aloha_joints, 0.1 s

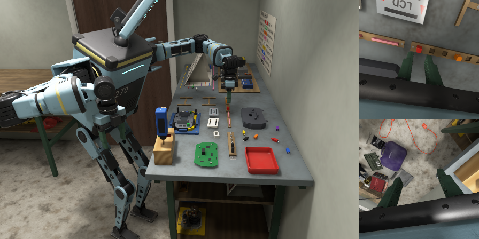R joints 126 84 -90 131 -83 97 -123, 352 -376 144, 1 0 -100, 17 99 0, 70. L joints 126 55 -109 95 -84 80 -118, 526 343 69, -1 -1 -100, -40 92 0, 24. Torso joints 417. Base. Camera 1018 -986 650, -47 76 -44, 86 51 -4
[2.200, 0.962, -1.894, 1.655, -1.466, 1.394, -2.064, 0.22, 2.199, 1.471, -1.575, 2.288, -1.442, 1.686, -2.147, 0.64, 0.417, 0.000, 0.000, 0.000]

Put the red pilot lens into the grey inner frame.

[2.167, 0.958, -1.900, 1.648, -1.485, 1.362, -2.064, 0.22, 2.199, 1.470, -1.575, 2.287, -1.442, 1.686, -2.146, 0.64, 0.417, 0.000, 0.000, 0.000]
